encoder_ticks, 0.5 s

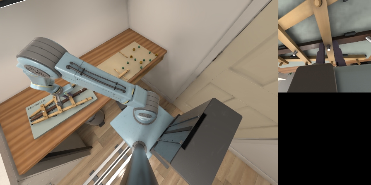R joints -33 49 0 90 -13 49 27, 545 306 922, 0 0 -100, -13 -99 0, 19. Torso joints 580. Base. Camera -17 140 1546, 30 -32 -90, -72 -69 0
1677,2602,2044,3068,1904,2603,2356,19,580,0,0,2048

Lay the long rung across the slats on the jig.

1677,2602,2044,3067,1904,2604,2356,34,579,0,0,2048
